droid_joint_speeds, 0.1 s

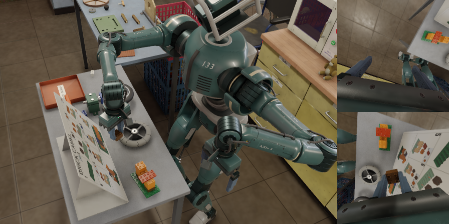R joints 97 7 -87 75 -85 96 -40, 487 19 231, 0 -1 -100, 95 31 0, 30. L joints 127 86 -106 123 104 -107 39, 322 372 278, 0 0 -100, 0 -100 0, 110. Torso joints 419. Base. Camera 811 729 1129, -43 -55 -71, -82 57 5

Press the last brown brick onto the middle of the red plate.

[-0.21, -0.55, -0.17, -0.31, -0.15, -0.21, 0.58, 0.82, 0.00, 0.01, 0.00, -0.01, -0.01, 0.00, -0.02, 0.00, 0.000, 0.000, 0.000, 0.00]
